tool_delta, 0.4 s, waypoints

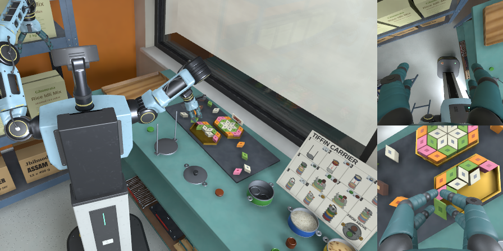R 129 1011 1343, 43 90 4, 8 1 -100, 1, tips 19 -11 128, 19 7 127, -19 19 130, -19 -18 131. L -657 645 1310, 0 100 0, 94 0 35, 112, tips 19 66 131, 19 -66 131, -19 -66 131, -19 66 131. Base. Camera 1083, 5 62 78, 100 -8 0

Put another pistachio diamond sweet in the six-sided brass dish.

R549592517500500498499t500499500i500500500m500488496r500512496 L500499500500500500500 B500500500
